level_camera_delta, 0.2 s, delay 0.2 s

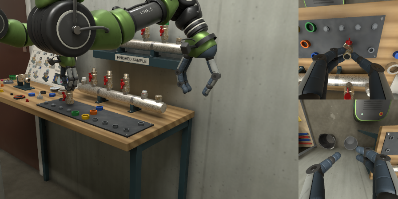R 135 180 752, -1 100 0, -84 0 54, 37, tips 0 -28 146, 12 27 147, -12 27 147. L -339 293 1187, 4 100 -3, -71 5 71, 12, tips 0 14 145, 12 -15 146, -12 -14 147. Base. Camera 375, 1 28 96, 100 -3 0

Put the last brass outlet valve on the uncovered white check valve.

R500500500500500500500t500500500i500500500m500500500 L500507500499487500488t500492497i500507498m500507498 B500500500
